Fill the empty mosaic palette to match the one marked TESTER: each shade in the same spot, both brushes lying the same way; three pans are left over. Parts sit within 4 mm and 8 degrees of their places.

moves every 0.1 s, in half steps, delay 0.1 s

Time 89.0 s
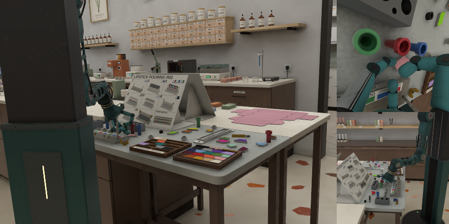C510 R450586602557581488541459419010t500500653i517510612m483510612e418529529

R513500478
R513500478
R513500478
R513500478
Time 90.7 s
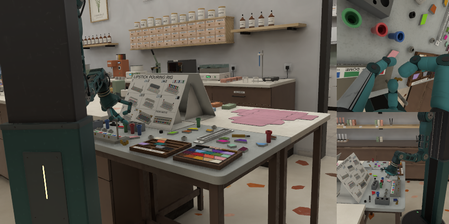C510 R447569597558581495552458426010t500500653i517510612m483510612e418529523

R382426538490438499500
R382454538490436499500
R383478540491436497500
R381494540491436497500
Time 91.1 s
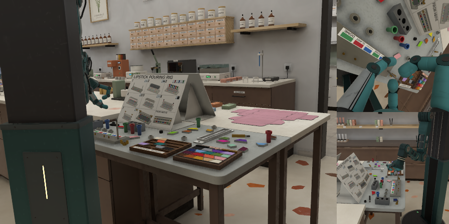C510 R419552606556581519581453463010t500500653i517510612m483510612e414528533

R381512540491436497500
R386528537493438497500
R406556532496448499500
R429584525496460499500
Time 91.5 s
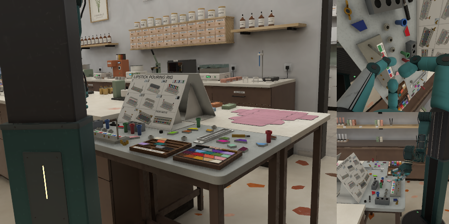C510 R394556615545580539586449505010t500500653i517510612m483510612e409527539

R460600514498478500500
R484600504500490502500
R498582500
R502558498
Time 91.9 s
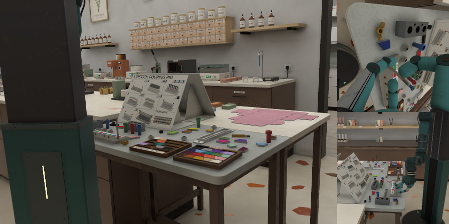C510 R386576618540581544584448518010t500500653i517510612m483510612e409527538

R502532498
R502512500
hold
hold
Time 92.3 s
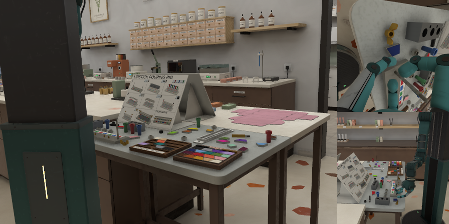C510 R386582618539581544584449518010t500500653i517510612m483510612e409527537

R500510500
R498520500
R498522500
R501516504
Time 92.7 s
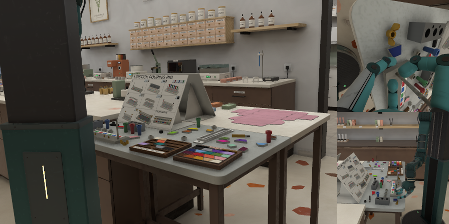C510 R386584618539581544584449518010t500500653i517510612m483510612e409527537

R506510511
R509502519
R509500523
R509498521
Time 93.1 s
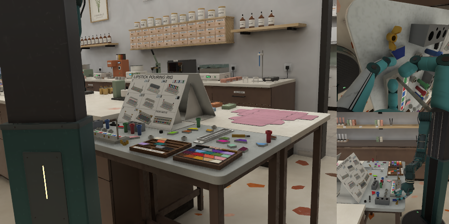C510 R387586620539581544584449518010t500500653i517510612m483510612e409527539

R506488511
R500480500
R497484496
hold
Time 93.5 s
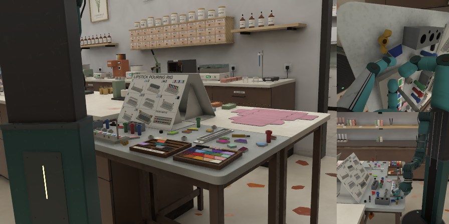C510 R388583623539581544584449518010t500500653i517510612m483510612e408526541

hold
hold
R500472500
R500442500
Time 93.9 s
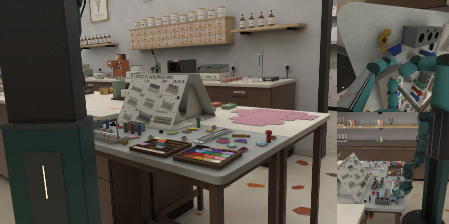C510 R388581623539581544584449518010t500500653i517510612m483510612e408526540

R500430500
R500430500
R500432500
R500432502
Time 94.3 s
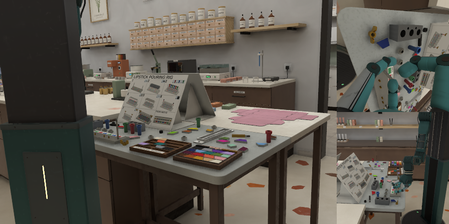C510 R388567622539581544584449518010t500500653i517510612m483510612e408526541

R500432502
R500436500
R500460500
R500486500
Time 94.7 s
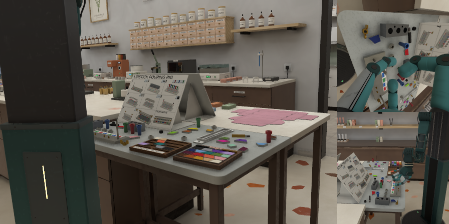C510 R388553623539581544584449518010t500500653i517510612m483510612e406525545

hold
hold
Ri500500501m500500501
Rt500488505i503502512m497502512
Rt500460509i518510532m482510532
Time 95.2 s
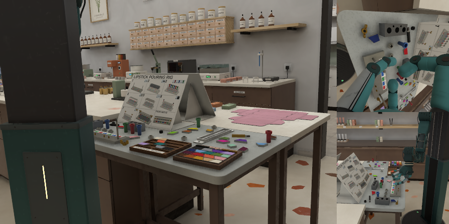C510 R388553622539581544584449518013t500497654i518510616m482510616e406525546

Rt500439505i541523538m459523538
Rt500436496i549528525m451528525
Ri534520509m466520509
Rt500476493i519511499m481511499
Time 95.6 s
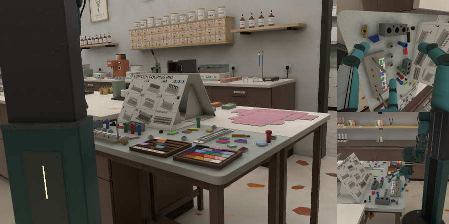C510 R388553623539581544584449518135t500426656i566538654m434538654e406525546

hold
Ri503502499m497502499
R500500500498502500500t500503499i498499500m502499500
R500500502494510501500t500509500i493496500m507496500
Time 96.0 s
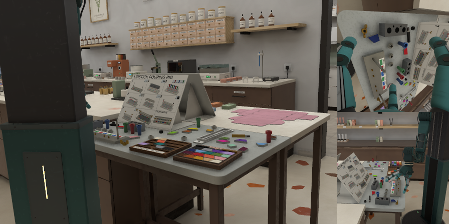C510 R388553622539581544584449518148t500416653i573542653m427542653e406525546

R499500504490522503500t500512500i490494500m510494500
R499498508479544511500t500510499i491495499m509495499
R500498512468566519500t500507499i491495499m509495499
R500498516465580525500t500505500i491495500m510494500
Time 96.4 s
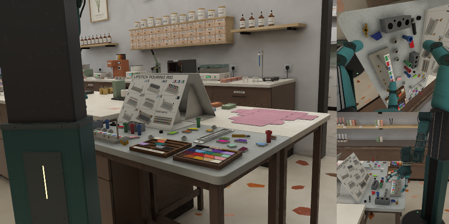C510 R388553623543589517590457497122t500431652i560535652m440535652e403520557

R502504516466586531500t500505500i490494500m511494500
R504522514471588539500t500506500i489494500m511494500
R506546511478586542500t500507500i490494500m510494500
R507570509486578539500t500508500i490494500m511494500
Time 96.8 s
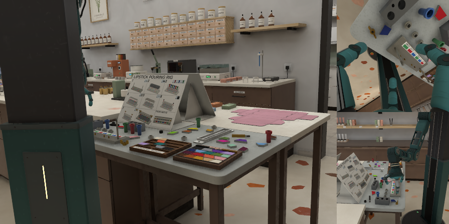C510 R388558625514596476581475447098t500438652i547527652m453527652e407515567

R505586505491564534500t500508500i490494498m510494497
R502580502497540521500t500509500i490494494m510494493
R500562500501518510500t500509500i490494489m510494488
R498534500503506504500t500510500i489494486m511494487
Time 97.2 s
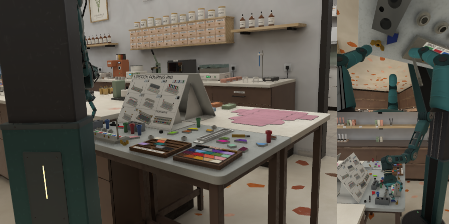C510 R388573626490595470563483424073t500447652i536521648m465520647e412517565

Rt500512493i491495490m504498493
Rt500512489i497498495m503498496
Rt500512486i498499499m502499499
Rt500510492m500500499
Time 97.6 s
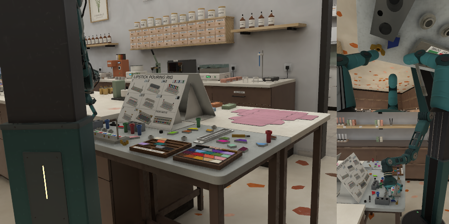C510 R388575626488595471562485423048t500465642i526515637m473516637e413518564

Rt500502501i495497498m503498498
Rt500496503i499500500m501499499
Rt500501497
Rt500503496
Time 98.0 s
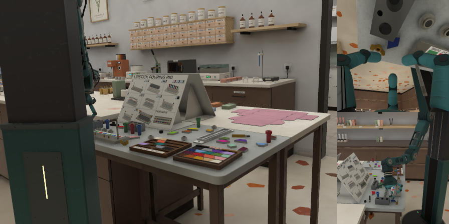C510 R388575626488595471562485423044t500467640i524514636m475515636e413518563

Rt500502497i498499499m503498499
Rt500500499i501500500m500500501
Rt500501499
hold
hold
Rt500501500
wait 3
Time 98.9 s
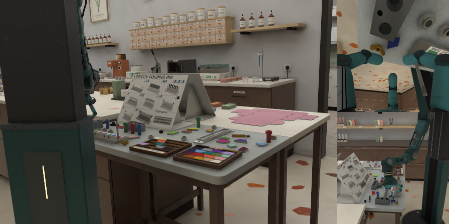C510 R388575626488595471562485423042t500471637i525515636m475515637e413518563

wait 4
R500504500
R500508500
hold
hold
hold
